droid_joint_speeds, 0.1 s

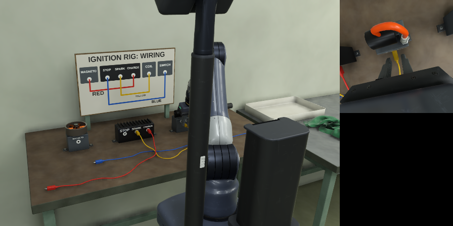R joints 21 42 77 11 41 -28, 605 -183 64, 35 0 -94, -1 -100 0, 28. Torso joints 483. Base. Camera -664 527 688, 84 -41 -37, -43 -90 2

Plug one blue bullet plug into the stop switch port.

[0.17, -0.36, 0.36, -0.13, -0.03, 0.34, 0.75, 0.000, 0.000, 0.000, 0.00]
